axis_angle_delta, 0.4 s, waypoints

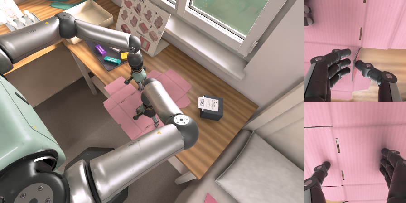R 503 -83 799, 0 1 -100, 1 100 1, 111, tips 0 -65 145, 23 63 147, 0 64 147, -23 64 147. L 602 95 842, 6 -4 -100, 3 100 -4, 9, tips 0 9 137, 23 -18 143, 0 -18 143, -23 -17 143. Base. Camera 227 -364 1696, 36 33 -87, 72 -69 3

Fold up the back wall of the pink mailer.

right position: -0.1 -0.1 -1.4; rotation: -0.71 0.69 0.13 0.5; gripper: 9.6; thumb: 0.0 0.7 0.2; index: 0.0 -0.1 0.0; middle: 0.0 0.0 0.0; ring: 0.0 -0.2 0.1
left position: 0.1 1.0 -0.2; rotation: 0.90 0.39 0.19 7.8; gripper: 4.6; thumb: 0.0 3.1 1.1; index: 0.0 -0.8 0.4; middle: 0.0 -0.8 0.4; ring: 0.0 -0.8 0.4
base: 0.0 0.0 0.0
